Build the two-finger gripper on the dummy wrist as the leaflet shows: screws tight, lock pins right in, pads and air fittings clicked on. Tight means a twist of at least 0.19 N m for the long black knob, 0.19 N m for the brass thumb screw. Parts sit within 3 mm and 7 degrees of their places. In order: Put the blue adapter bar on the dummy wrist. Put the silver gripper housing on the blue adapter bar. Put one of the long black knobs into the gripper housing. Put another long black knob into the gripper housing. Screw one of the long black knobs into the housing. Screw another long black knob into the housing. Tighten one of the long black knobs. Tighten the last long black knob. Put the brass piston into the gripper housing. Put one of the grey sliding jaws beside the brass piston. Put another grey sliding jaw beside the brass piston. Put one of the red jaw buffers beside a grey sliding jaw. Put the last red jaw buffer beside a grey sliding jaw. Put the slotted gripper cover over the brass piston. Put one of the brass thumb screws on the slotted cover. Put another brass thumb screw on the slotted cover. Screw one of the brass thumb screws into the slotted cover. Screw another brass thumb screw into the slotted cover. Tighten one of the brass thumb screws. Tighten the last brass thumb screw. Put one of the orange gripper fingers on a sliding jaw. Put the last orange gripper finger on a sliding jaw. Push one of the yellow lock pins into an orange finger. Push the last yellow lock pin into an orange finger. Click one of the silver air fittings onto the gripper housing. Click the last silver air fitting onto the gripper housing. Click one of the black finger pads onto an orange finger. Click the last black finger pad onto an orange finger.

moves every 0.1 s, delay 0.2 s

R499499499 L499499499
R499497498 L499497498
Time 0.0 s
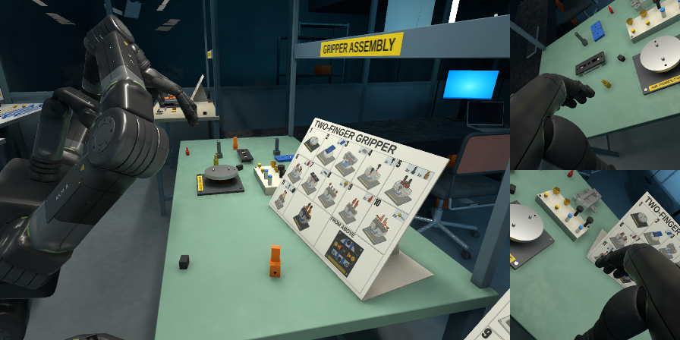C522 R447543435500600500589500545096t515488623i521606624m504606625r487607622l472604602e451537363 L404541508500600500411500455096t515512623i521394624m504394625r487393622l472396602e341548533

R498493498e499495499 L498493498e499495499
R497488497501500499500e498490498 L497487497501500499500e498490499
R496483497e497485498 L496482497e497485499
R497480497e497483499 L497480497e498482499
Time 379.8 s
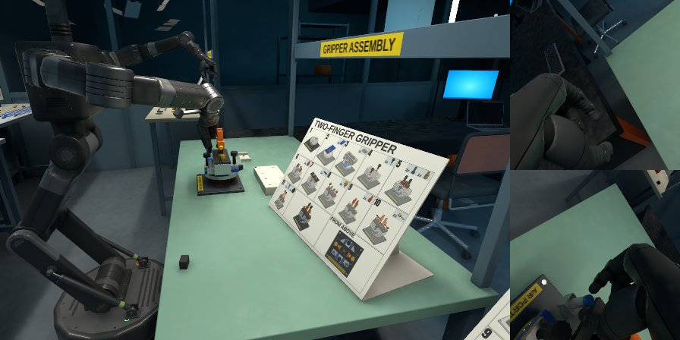C522 R458580507515598510457497590011t516529624i516565625m507544565r490542558l478541552e418519423 L440530654500600501402500479017t515476624i516431626m507457574r490460566l479461560e340500659

R508447510501520495500i500507500m500500502r500500504l500500503e496473496
R519453520501521494500m500500502
R528468529500522494500m500501504r500500502l500500502
R535489535500522494500
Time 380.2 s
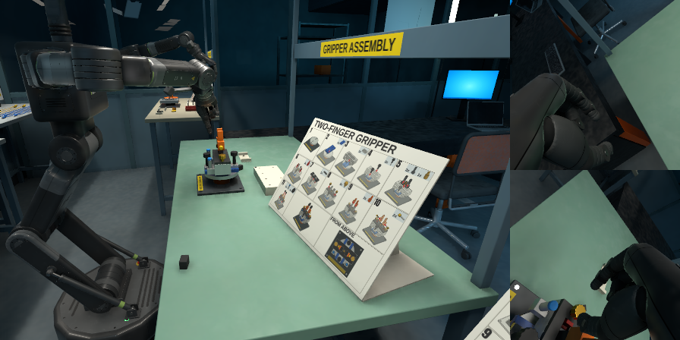C522 R460561509522597507477498597021t515522625i515572626m507543570r490540564l478539557e415508419 L440530654501600501402501479017t515476624i516431626m507457574r490460566l479461560e340499659

R537507537500522494500
R535525535499522494500e522494541
R529537530498521494500
R522547522498522494500
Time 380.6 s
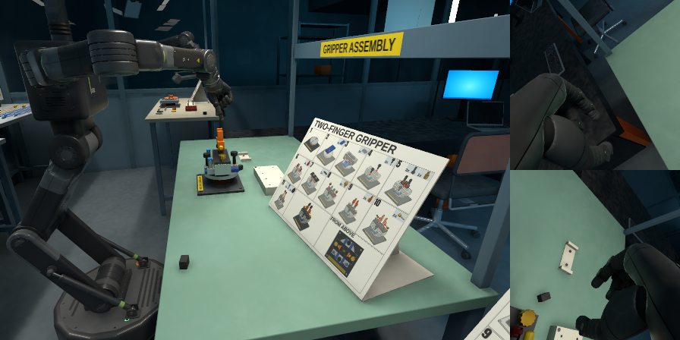C522 R473554522530595499507499600024t515520625i515574625m507544574r490540566l478539559e422502430 L440530654500600501402500479017t515476624i516431626m507457574r490460566l479461560e340499659

R515552516498522494500
R509558510498522494500
R505559506497521494500
R502557502497520494500
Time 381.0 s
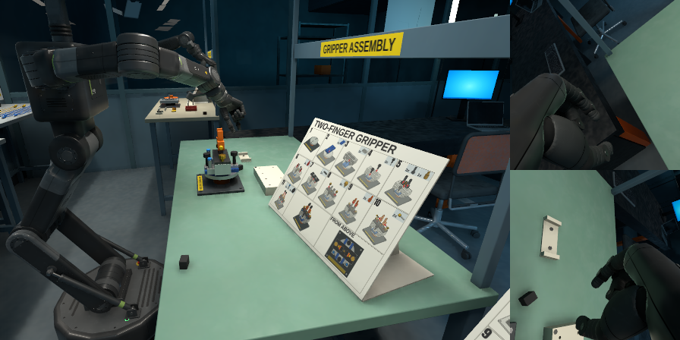C522 R483571532535593487536500593024t515520625i515574625m507544574r490540566l478539559e429505445 L440530654500600501402501479017t515476624i516431626m507457574r490460566l479461560e340500659

R500552501497518495500e503537526
R499543499497514497500
R499534499498509498500
R499520498499505498500
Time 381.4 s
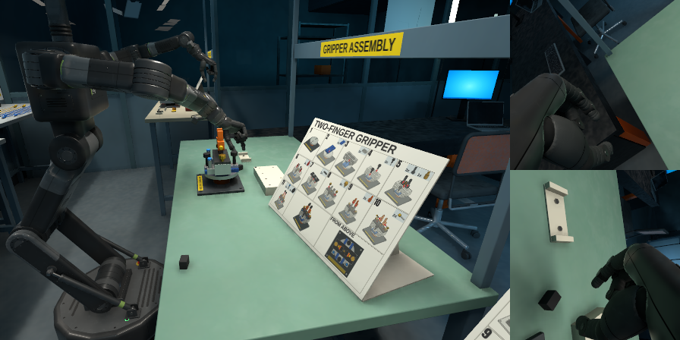C522 R484592534536590474559500581024t515520625i515574625m507544574r490540566l478539559e432520455 L440530654500600501402501479017t515476624i516431626m507457574r490460566l479461560e340500659

hold
hold
hold
R499506499
